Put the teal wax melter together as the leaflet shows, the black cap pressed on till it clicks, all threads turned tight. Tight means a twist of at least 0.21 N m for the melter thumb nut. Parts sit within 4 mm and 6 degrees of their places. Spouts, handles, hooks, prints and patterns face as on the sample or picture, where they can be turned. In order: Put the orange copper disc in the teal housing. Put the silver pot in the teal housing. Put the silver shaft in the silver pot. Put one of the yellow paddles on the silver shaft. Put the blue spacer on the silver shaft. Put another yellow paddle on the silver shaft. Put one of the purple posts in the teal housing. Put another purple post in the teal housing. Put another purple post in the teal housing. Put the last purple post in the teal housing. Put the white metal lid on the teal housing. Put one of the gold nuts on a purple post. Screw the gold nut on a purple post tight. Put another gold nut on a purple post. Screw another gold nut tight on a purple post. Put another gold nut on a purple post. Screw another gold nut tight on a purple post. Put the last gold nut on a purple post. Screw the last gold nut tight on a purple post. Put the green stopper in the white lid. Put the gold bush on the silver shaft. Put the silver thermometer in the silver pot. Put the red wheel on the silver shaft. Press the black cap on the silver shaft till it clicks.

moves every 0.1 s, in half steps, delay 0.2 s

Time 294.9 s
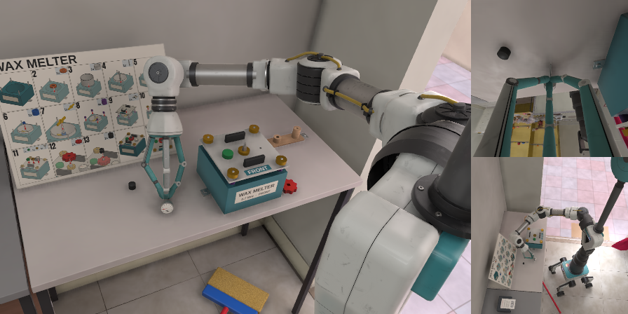C539 R481682424510586450593475475000t500495699i503504699m496502698e562607452

Rt500503499i497496498m504498499
Rt500497500i503500500m498502500
R500502497t500492501i507503501m494504501
Rm494504501
Rt500496500m494503501
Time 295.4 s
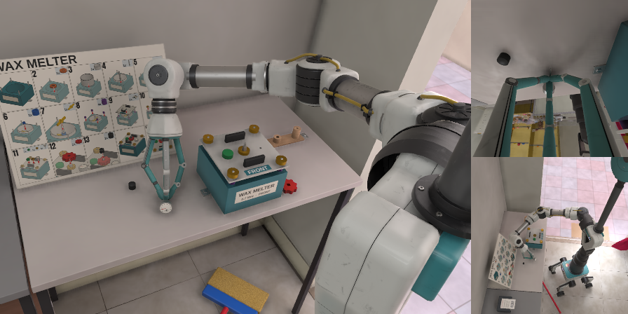C539 R481684425510586450593475475001t500492699i506504699m494503698e562608452

Rm496502501
Ri501501500m498501501
Rm501500500
hold
R500496497
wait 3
